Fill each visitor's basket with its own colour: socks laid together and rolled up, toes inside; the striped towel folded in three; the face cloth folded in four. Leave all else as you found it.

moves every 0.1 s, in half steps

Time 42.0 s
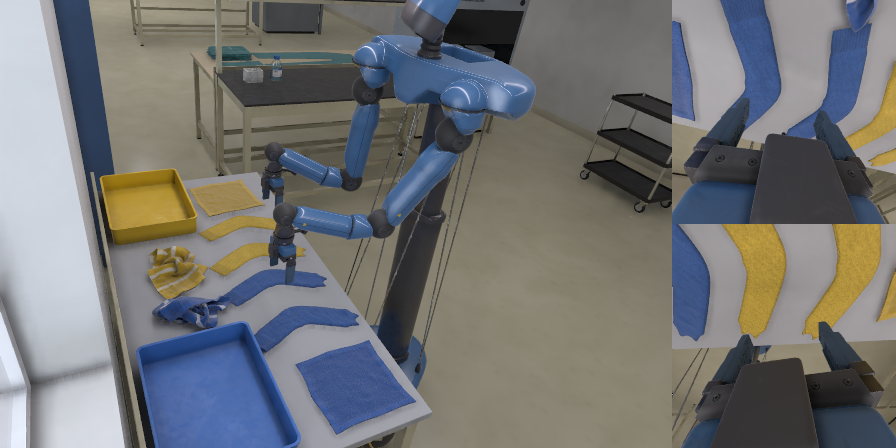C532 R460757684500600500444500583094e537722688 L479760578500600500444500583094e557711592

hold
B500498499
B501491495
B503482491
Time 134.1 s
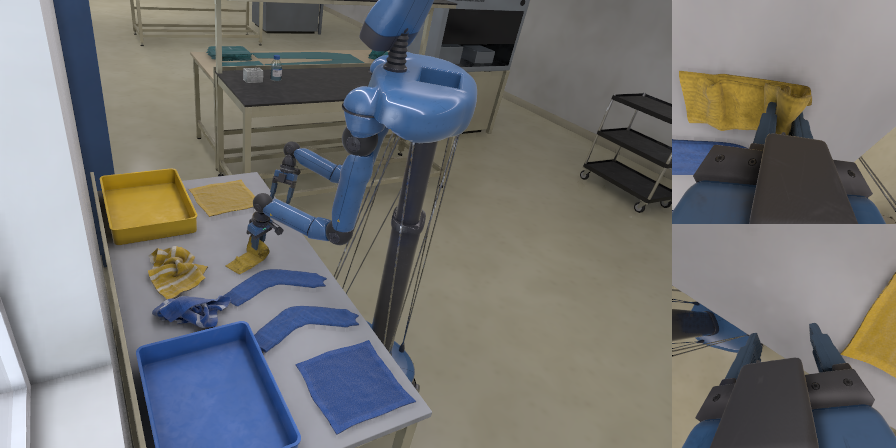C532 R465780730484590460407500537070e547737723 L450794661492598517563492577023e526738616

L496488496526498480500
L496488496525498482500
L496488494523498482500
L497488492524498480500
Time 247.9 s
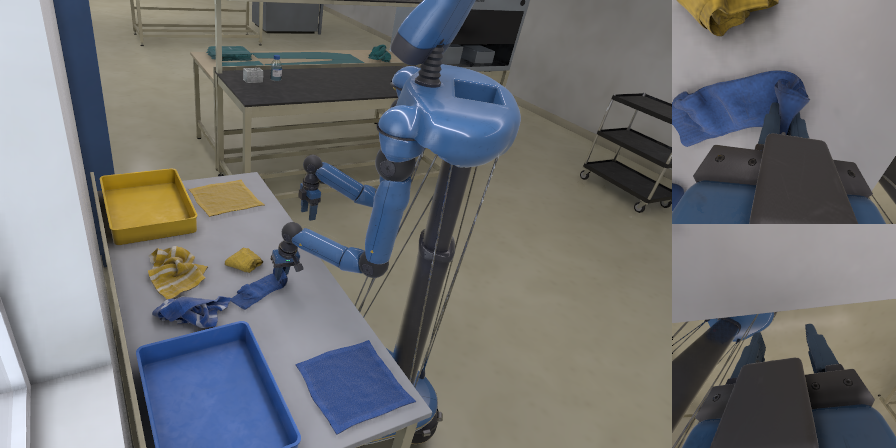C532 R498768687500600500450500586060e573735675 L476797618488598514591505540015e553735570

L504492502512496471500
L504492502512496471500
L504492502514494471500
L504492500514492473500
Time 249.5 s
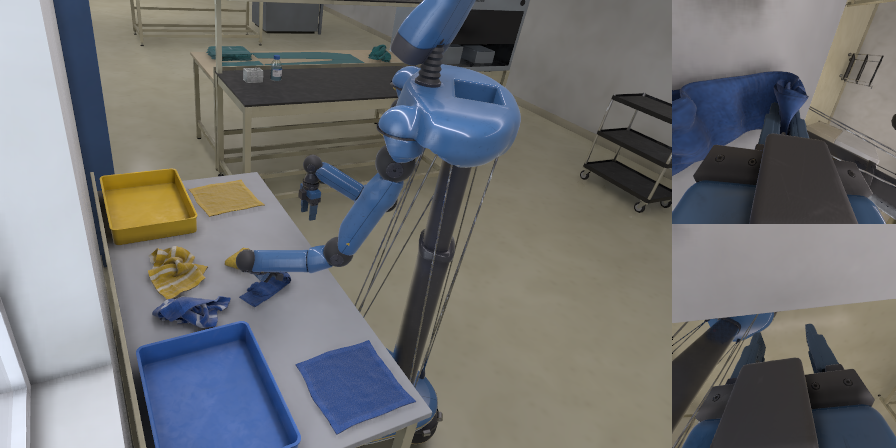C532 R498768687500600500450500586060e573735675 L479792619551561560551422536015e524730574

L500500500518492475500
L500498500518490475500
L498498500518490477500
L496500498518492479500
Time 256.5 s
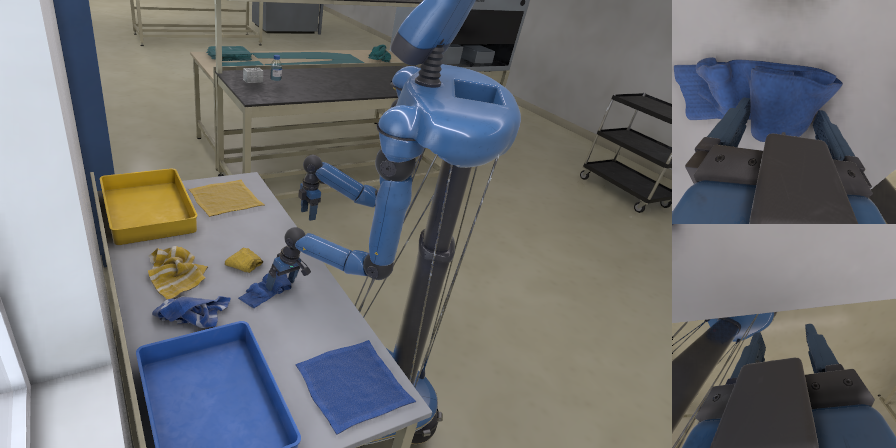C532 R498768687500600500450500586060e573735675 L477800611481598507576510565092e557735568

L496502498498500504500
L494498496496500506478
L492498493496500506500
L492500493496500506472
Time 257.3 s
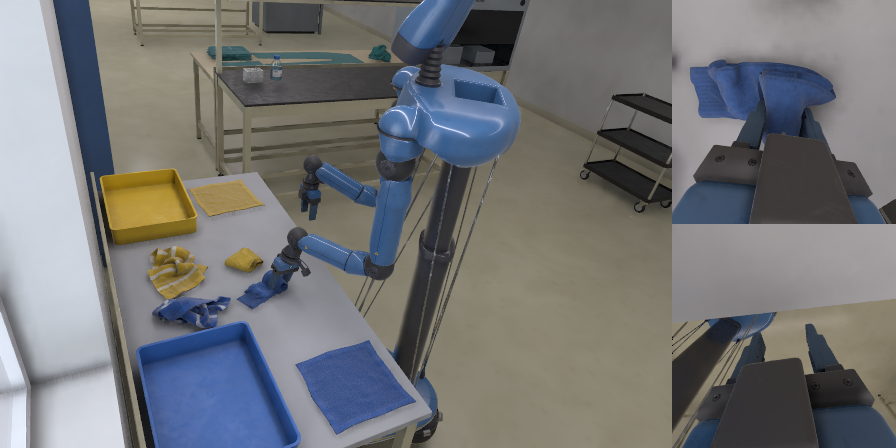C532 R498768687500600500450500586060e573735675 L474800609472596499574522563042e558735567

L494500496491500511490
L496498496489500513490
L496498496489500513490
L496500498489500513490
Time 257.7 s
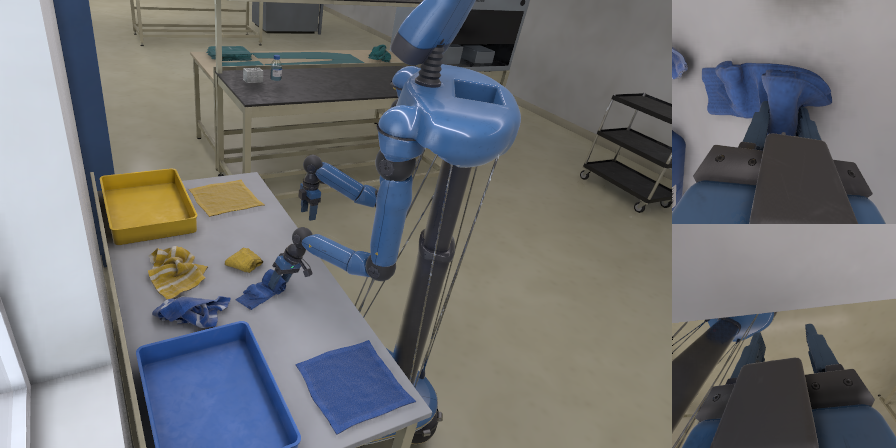C532 R498768687500600500450500586060e573735675 L473800608463593492571534561039e559735566

L498500498491500509500
L500500500496500506500
L500500500498500504490
hold
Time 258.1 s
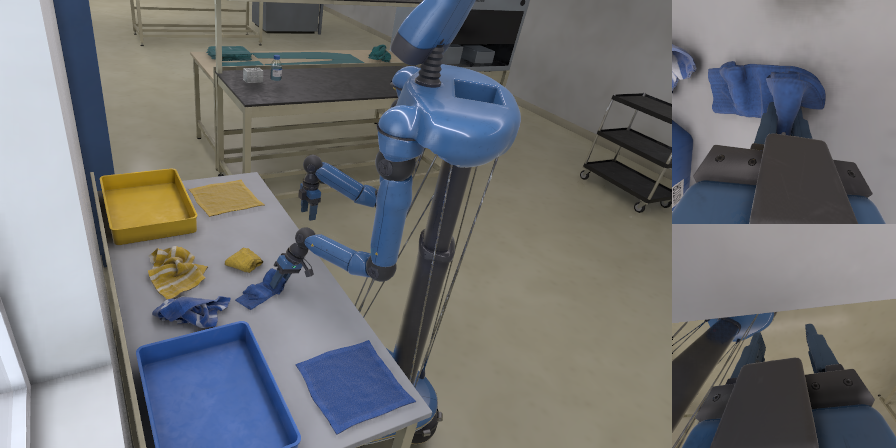C532 R498768687500600500450500586060e573735675 L473800608459590488570539560021e559735566

hold
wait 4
L500498500502500496497
L500496500507500492505
L502492500511500487500
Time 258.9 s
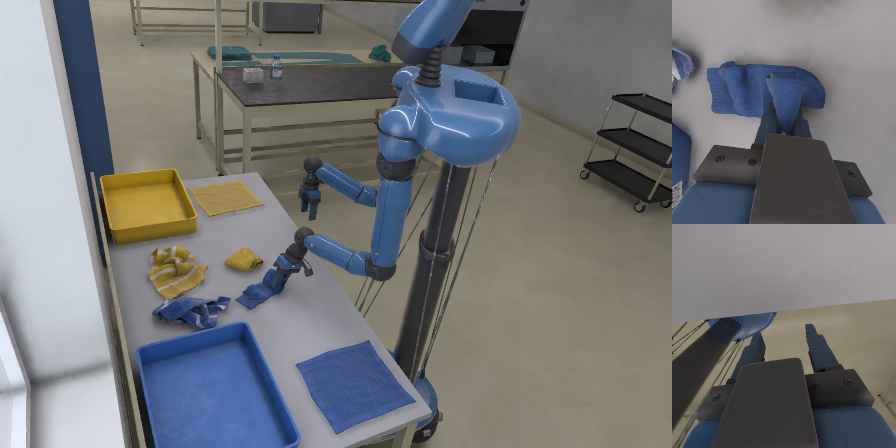C532 R498768687500600500450500586060e573735675 L473800608461592490571536561021e559735566

L502492500513498483500
L504492502518498479500
L506492504520498477500
L504490504520498477500
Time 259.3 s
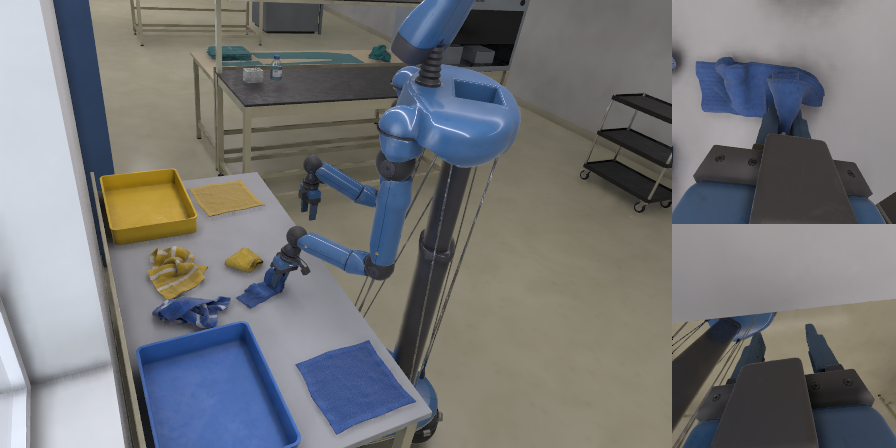C532 R498768687500600500450500586060e573735675 L474798608476597502574517565019e558735567

L504490504520498477500
L506492502520498477500
L506492502520498477500
L506492504520498477500
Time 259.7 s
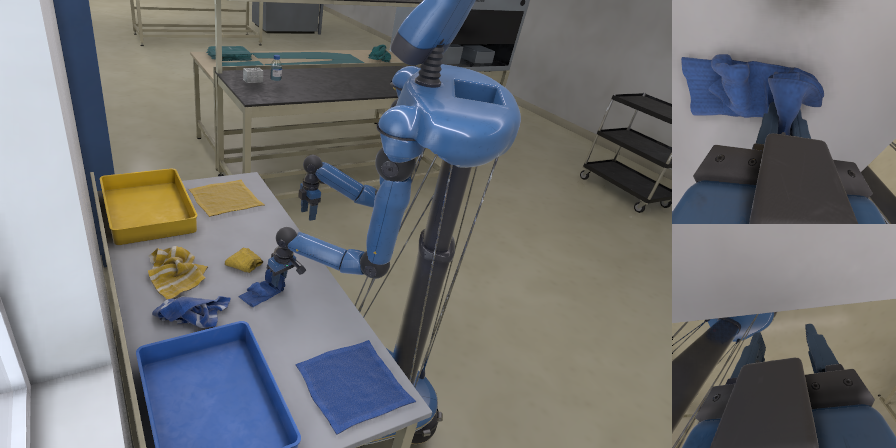C532 R498768687500600500450500586060e573735675 L475796609490598515574497567019e554735569

L506494502522498478500
L504494502522498478500
L504492502520496477500
L504492502520496477500
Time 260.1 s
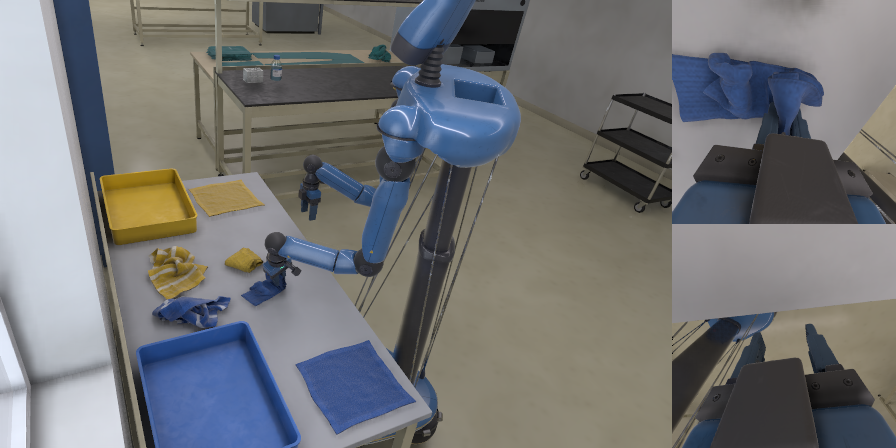C532 R498768687500600500450500586060e573735675 L476795609506595530571474566019e548735571

L504494502522496480500
L504494502522496480500
L504492500520496477500
L502492502520498477500
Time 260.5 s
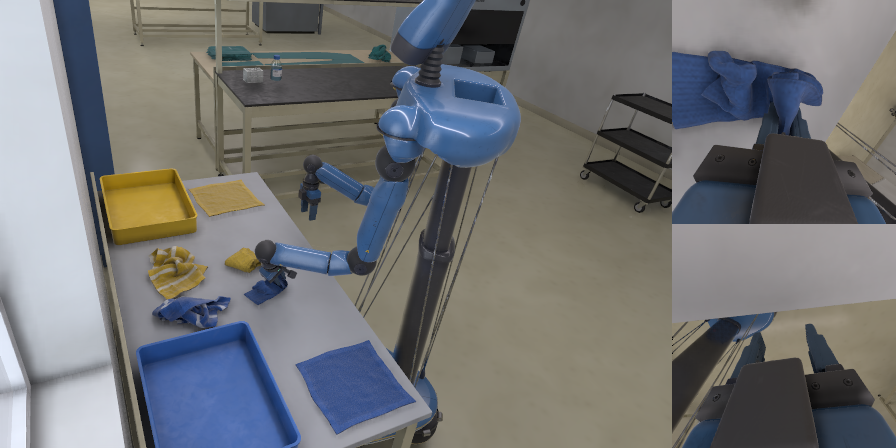C532 R498768687500600500450500586060e573735675 L477793610522586547561451562019e543734571

L502494502522498480500
L502494500522496480500
L502494500522496480500
L502496500522496480500
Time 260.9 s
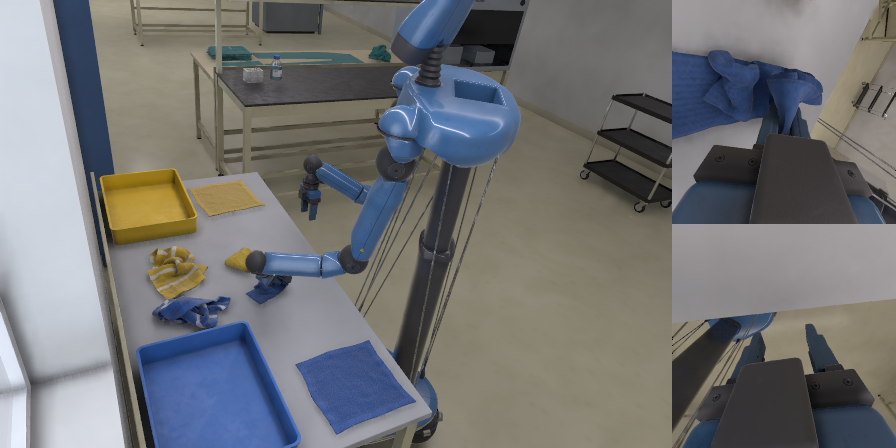C532 R498768687500600500450500586060e573735675 L477792610532574559552434554018e536733570

L502496500522496480500
L502496500522496480500
L500498500522496480500
L500500500522498480500
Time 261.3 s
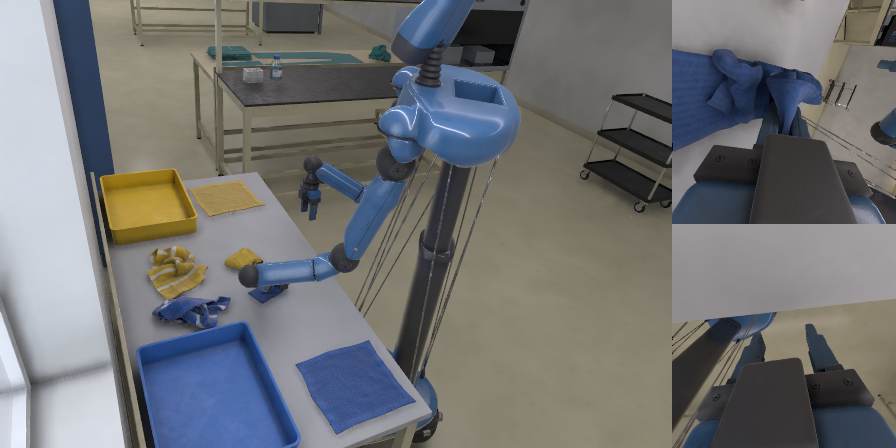C532 R498768687500600500450500586060e573735675 L477791610541555573537417542018e528731569

L500500500523498482500
L498498500523496482500
L498498498519496481500
L494502496513496487500
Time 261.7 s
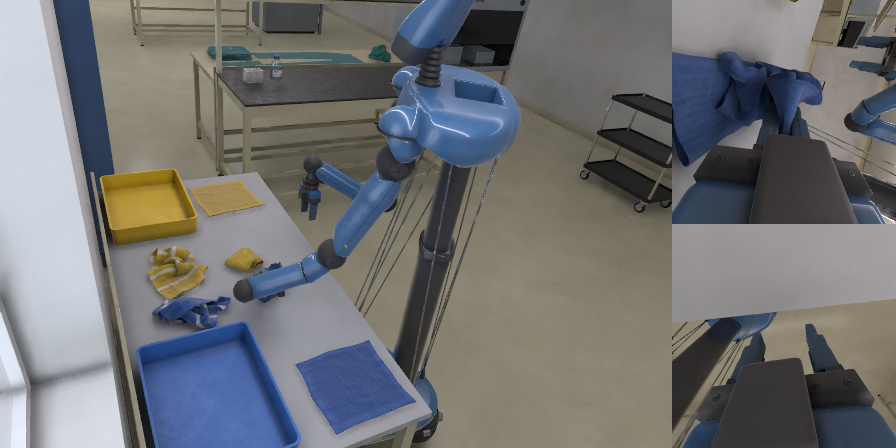C532 R498768687500600500450500586060e573735675 L477791610546536581524407527018e517727567

L492506495507498492500
L492506495
L494506496
hold
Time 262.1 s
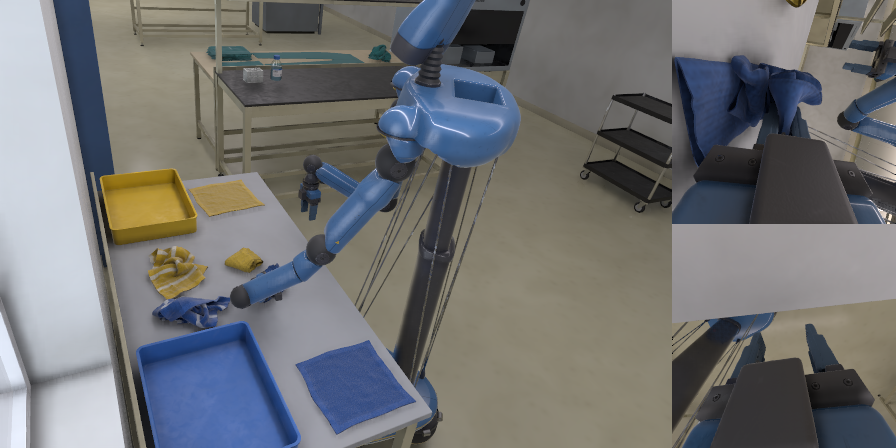C532 R498768687500600500450500586060e573735675 L475793609546532583520405525018e509723565

hold
hold
L498502498496498504510
L496504496489498509517
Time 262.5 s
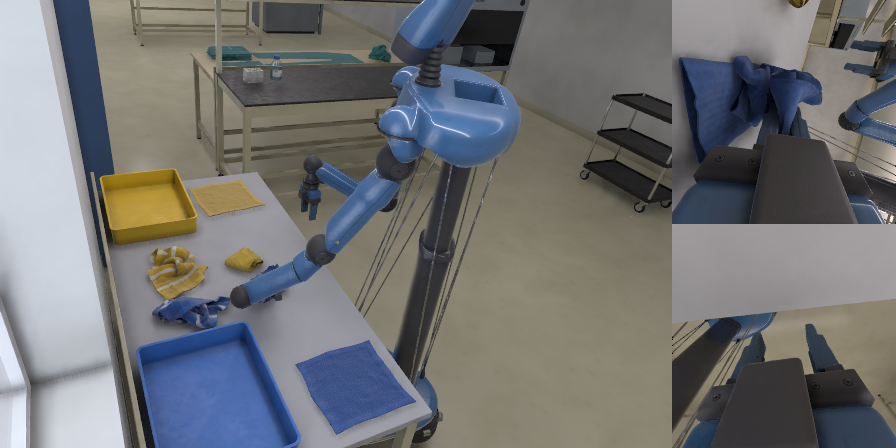C532 R498768687500600500450500586060e573735675 L475793609546532583521406525018e511723565

L497506492485500513500
L497504492483500515522
L495502490481500515500
L493498487483500515500
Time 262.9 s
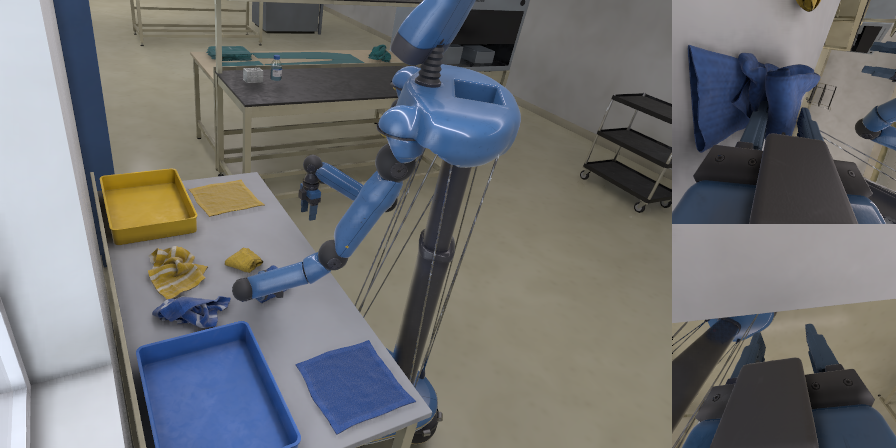C532 R498768687500600500450500586060e573735675 L474794607541547578530412537043e521728566

L489496483485500513500
L487498479485500511504
L486498477487500511500
L484494475487500513503
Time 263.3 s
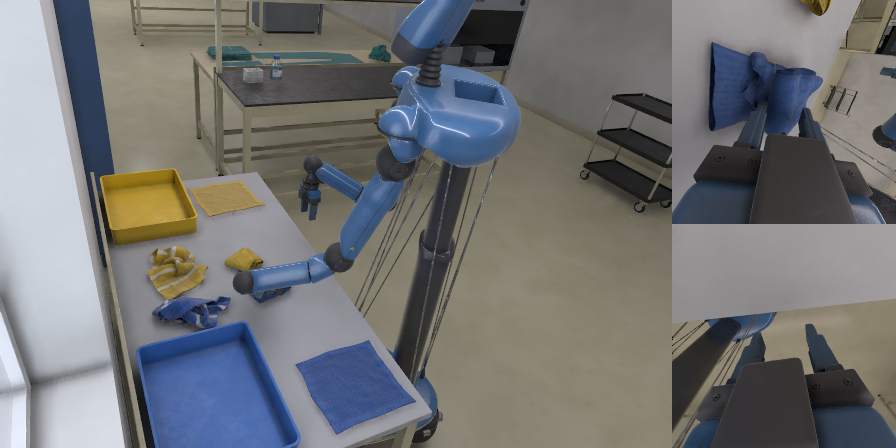C532 R498768687500600500450500586060e573735675 L471793603536561571539421548047e525730567

L482492473483500513500
L482490471481500515503
L484486471481500517500
L484484473481500517505
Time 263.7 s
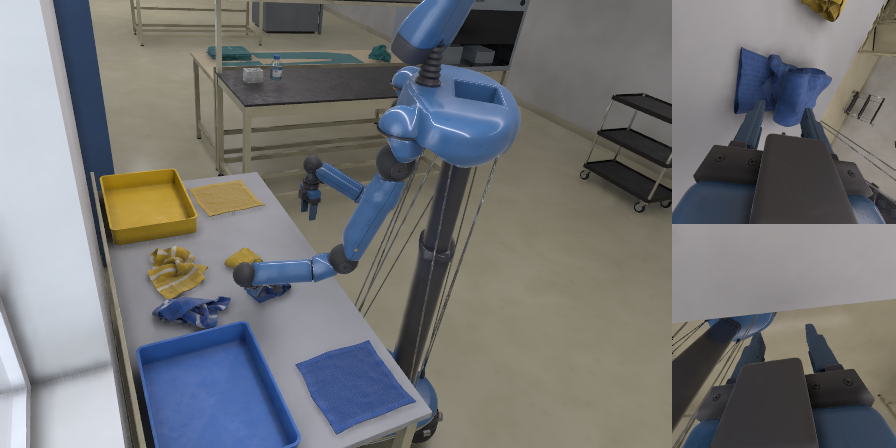C532 R498768687500600500450500586060e573735675 L467791596528573562547433558053e529731567

L489482481479500517500
L495482492479500518508
L498480500477500518500
L500480504477500518507
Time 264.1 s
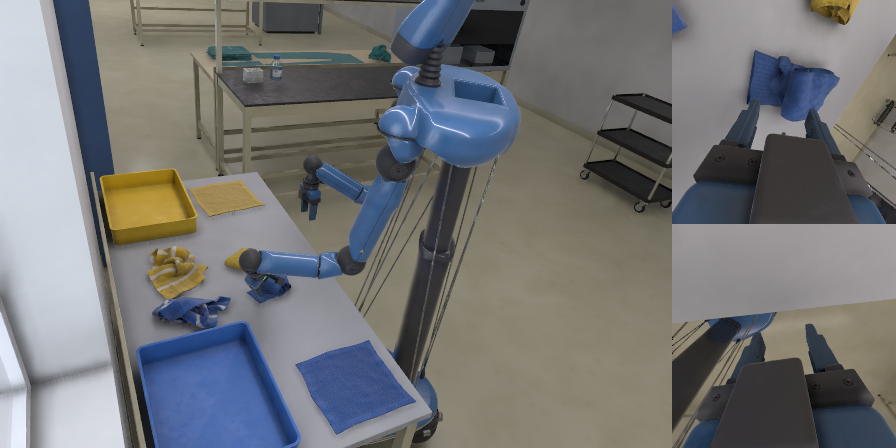C532 R498768687500600500450500586060e573735675 L466787594517586548555451568066e536733568

L504480506477500518500
L505482508477502518507
L503486510476502520500
L505492512476502520505
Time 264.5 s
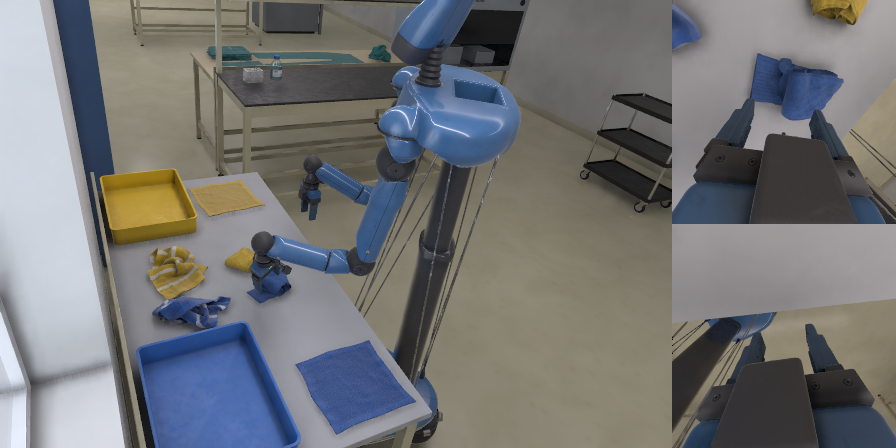C532 R498768687500600500450500586060e573735675 L466783595504595532561473574080e543734570

L509494517479504518500
L508496523478506520506
L510496527478506520500
L514496529479506518503
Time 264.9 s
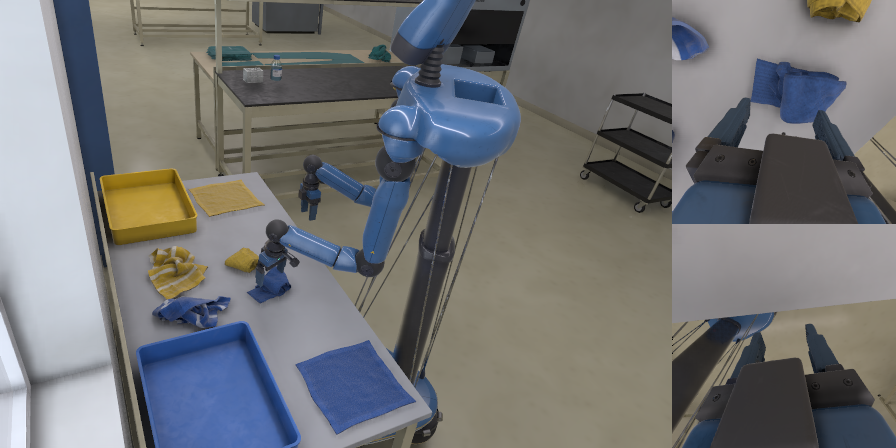C532 R498768687500600500450500586060e573735675 L468782600490598515566496575091e551735570

L512498527483506515500
L509500521487504511500
L503498510
hold
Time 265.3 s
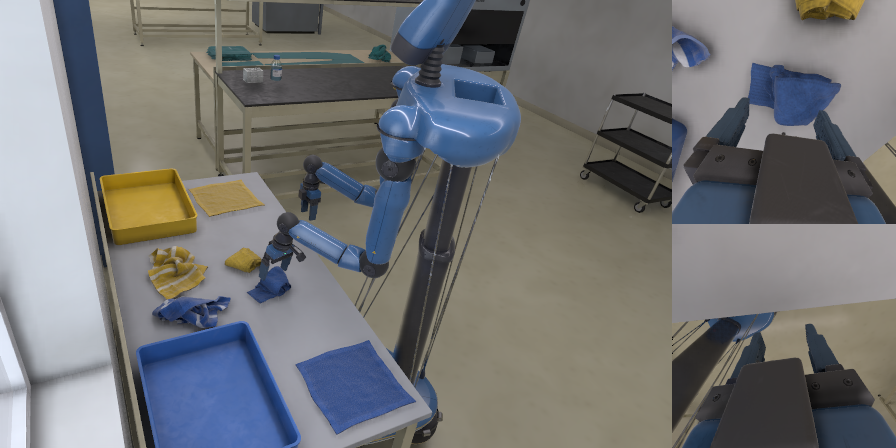C532 R498768687500600500450500586060e573735675 L470782604482598505568509573094e553735570

hold
L508510507
L515520515500502500500
L519530519
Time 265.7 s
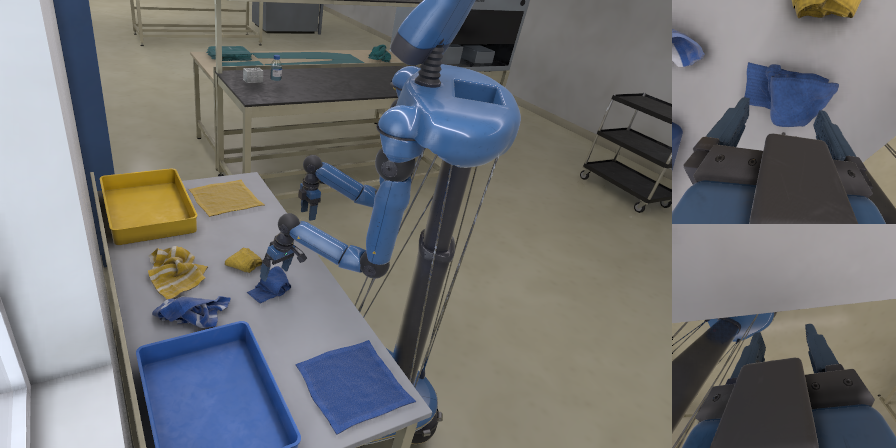C532 R498768687500600500450500586060e573735675 L471784606482598506569509572094e554735569

L518534521500502502500
L513536513
L506534504
L500534500
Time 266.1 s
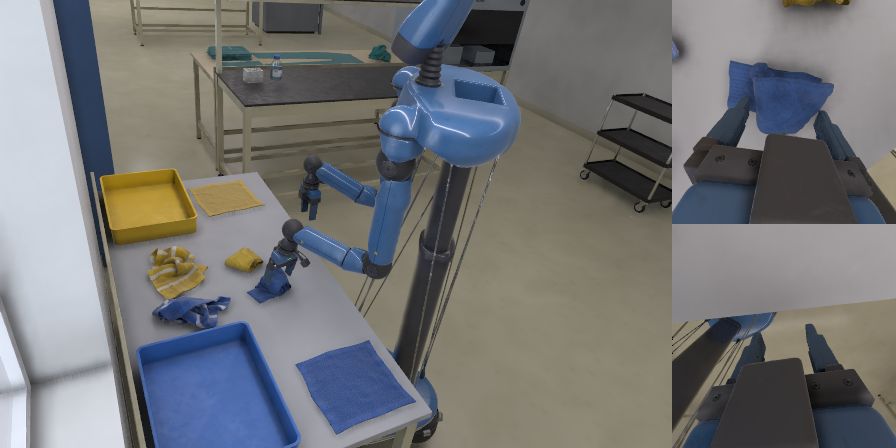C532 R498768687500600500450500586060e573735675 L474792609481598506569509572094e556735568

L500532500
L500528500
L500526500498500502500
L500520500
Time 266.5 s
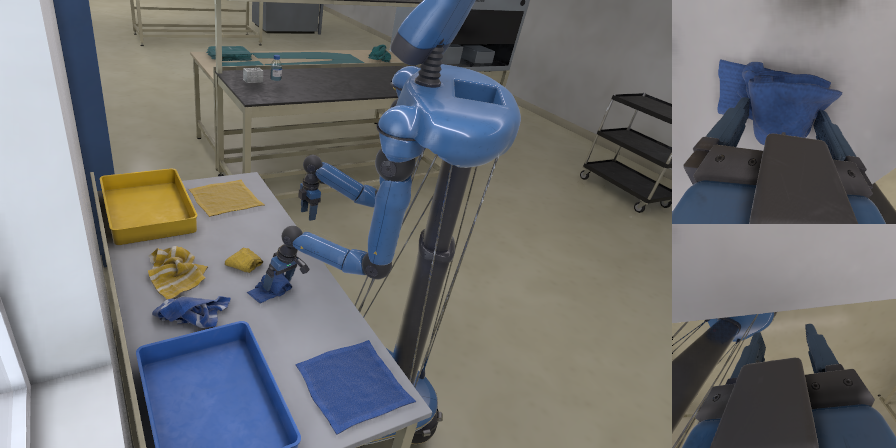C532 R498768687500600500450500586060e573735675 L474798609481598505569509572094e556735569

L500514500500500500492
L498508498500502502500
L496502496498502504480
L494498494496500504500
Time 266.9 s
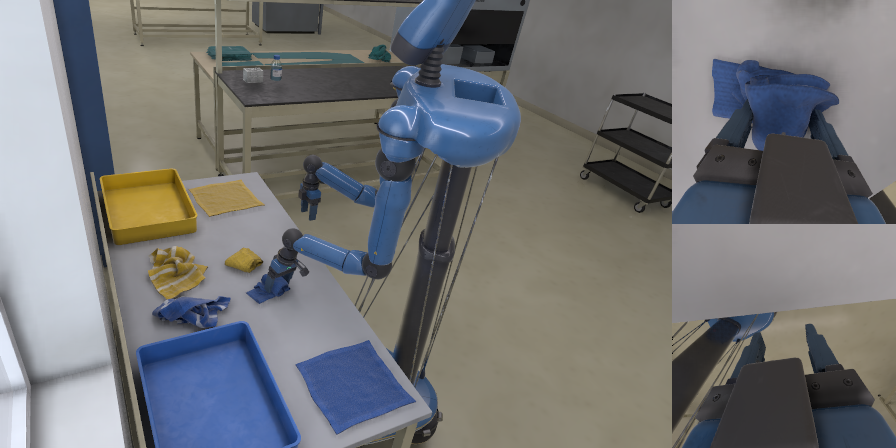C532 R498768687500600500450500586060e573735675 L474801608479598504570512571074e556735568

L494498494496498504490
L494500494496500504500
L494500494496500504490
L494500496496500506490
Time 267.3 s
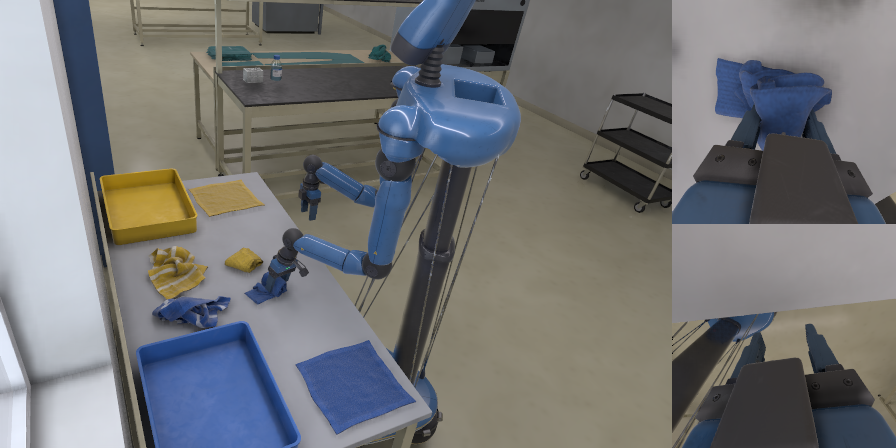C532 R498768687500600500450500586060e573735675 L472800607477597501569516571054e556735568

L494500496494500506490
L496500496491500507490
L496498496491500509490
L498498496491500509500
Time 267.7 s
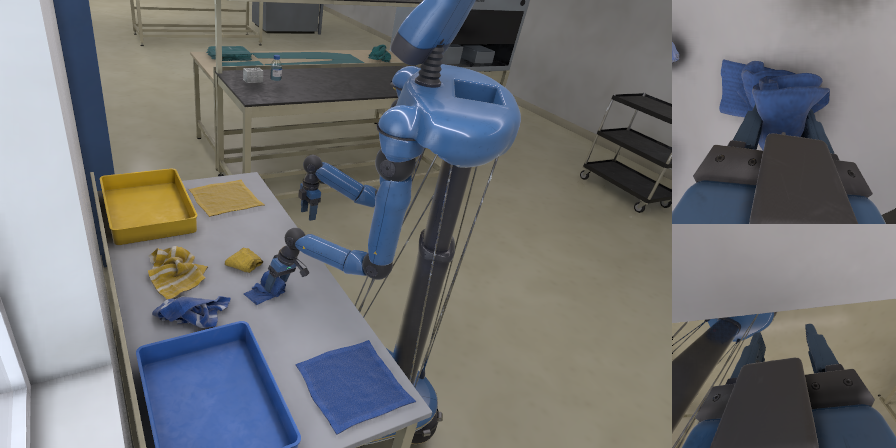C532 R498768687500600500450500586060e573735675 L471800606471596496568524570054e557735568

L498500498491500509500
L498502498494500506490
L500502498496500504490
L500500498498500502490
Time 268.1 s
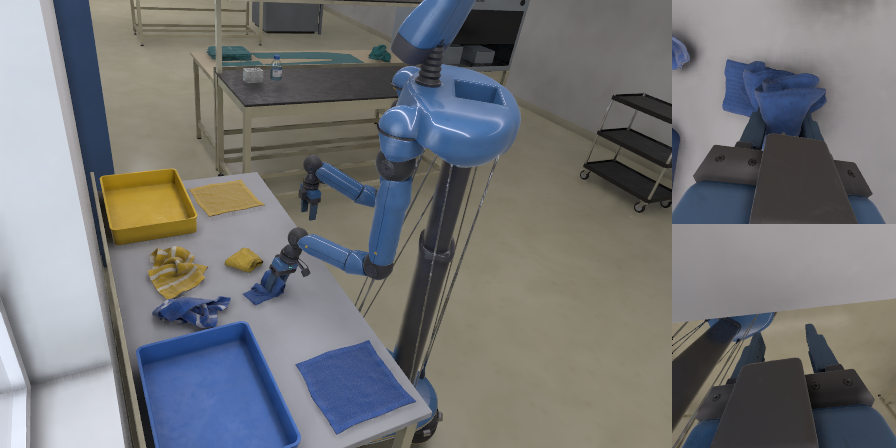C532 R498768687500600500450500586060e573735675 L471800606466594491566530568044e557735568

hold
hold
hold
L500500500500500500490
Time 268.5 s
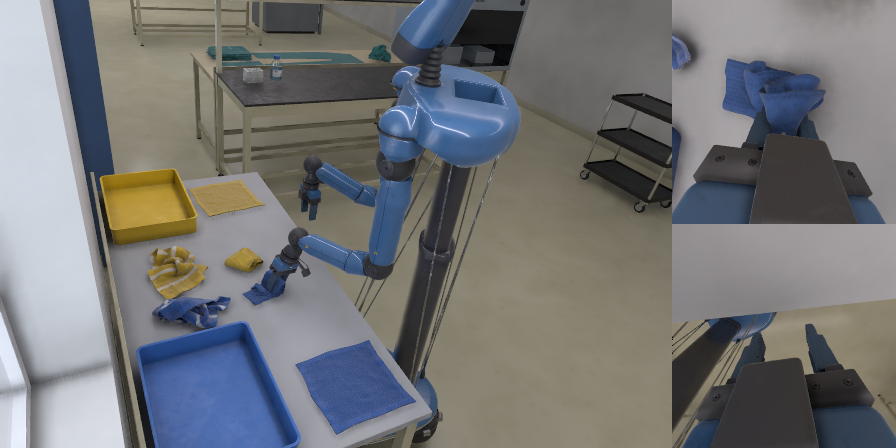C532 R498768687500600500450500586060e573735675 L471800606466594491566531568035e557735568

L500500500500500500490
hold
L500500500500500500497
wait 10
L500500500500500500494
L500498500
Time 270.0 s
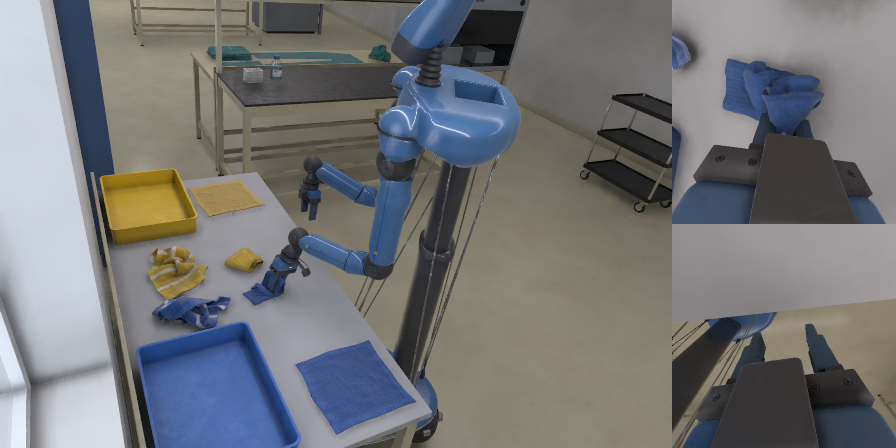C532 R498768687500600500450500586060e573735675 L471800606466594491566531568024e557735568

L498494500
L496488498498498500500
L494478494498496500500
L489462489500494502500
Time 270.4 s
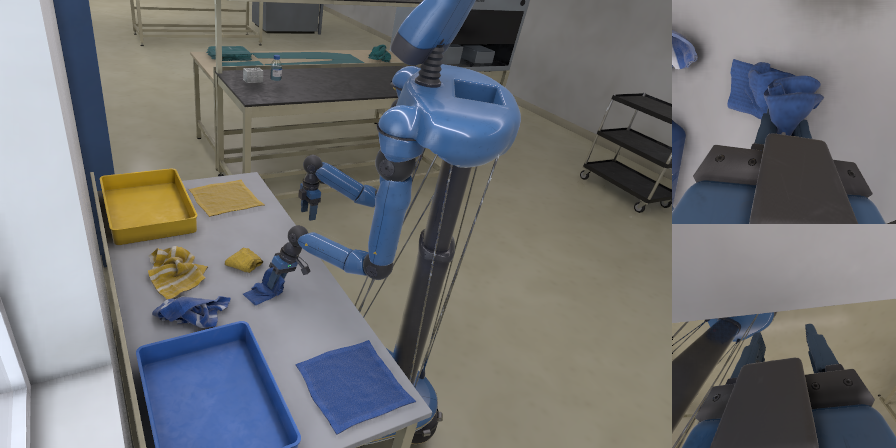C532 R498768687500600500450500586060e573735675 L470797605467594490566531569021e557735568

L485448483500494502500
L482440479498494500500
L482436477500492502500
L482434475506484506500
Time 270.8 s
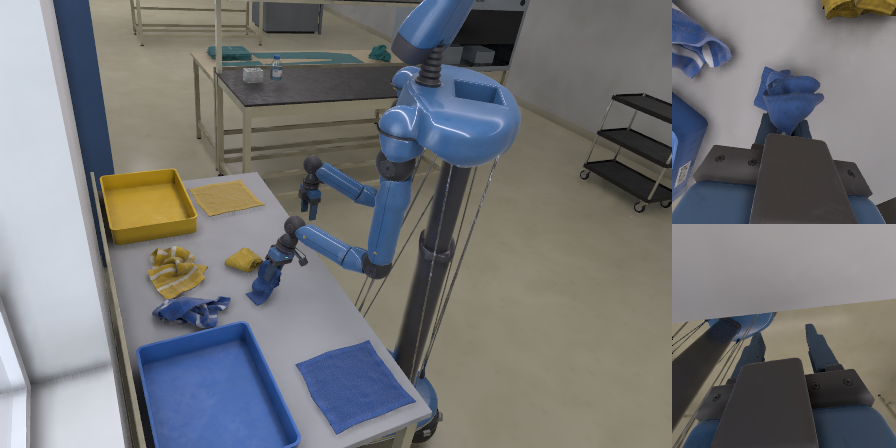C532 R498768687500600500450500586060e573735675 L467785601466593488562532572021e556735568

L484430471509476511500
L487424463513472513500
L489424455513470513500
L492430451513470513500
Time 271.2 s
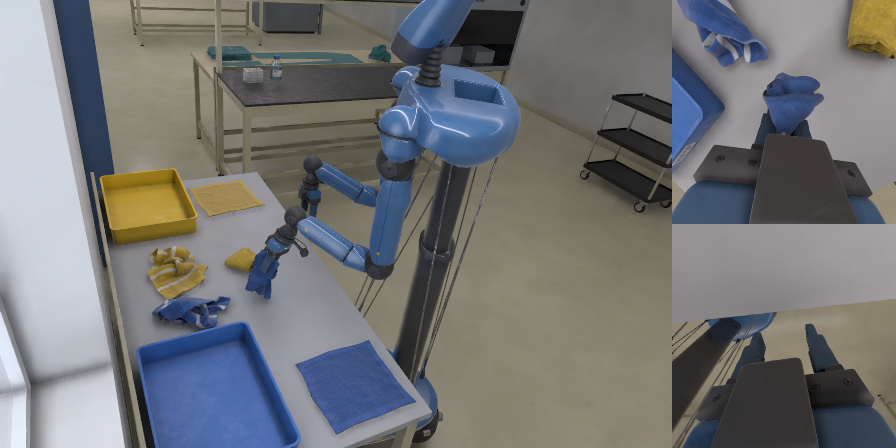C532 R498768687500600500450500586060e573735675 L464769593460591489543529585021e558735568

L492438449513470513500
L490450449515470513500
L490462451513468511500
L490470449513468511500
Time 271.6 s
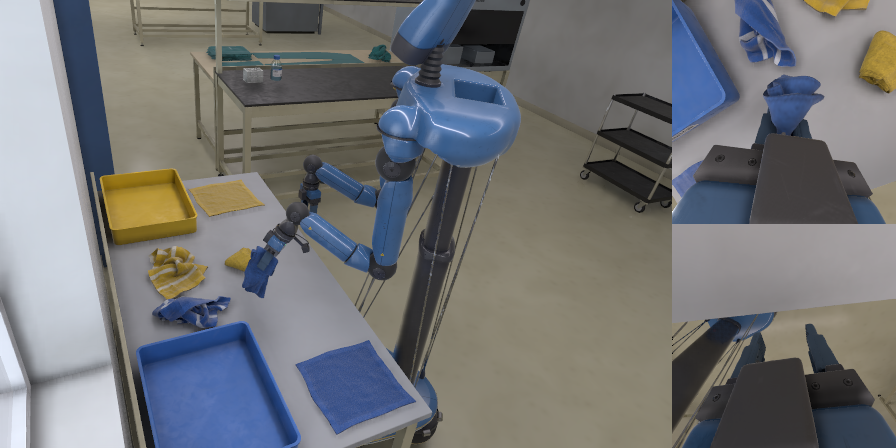C532 R498768687500600500450500586060e573735675 L462758583455589490523523595021e560735568

L488472447513468511500
L490472445513468509500
L490474445513468509500
L490476445513470511500
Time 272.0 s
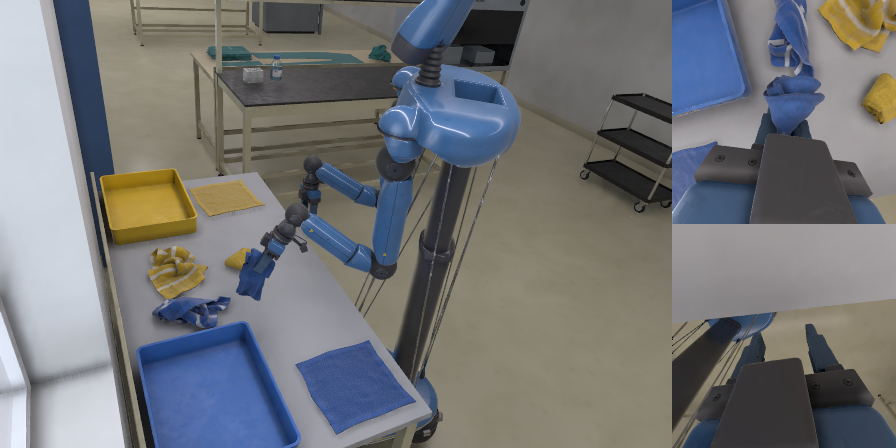C532 R498768687500600500450500586060e573735675 L459751570451586487495512599021e560735568

L490478445513470511500
L490480443513468511500
L488482443513468511500
L488484443513468509500
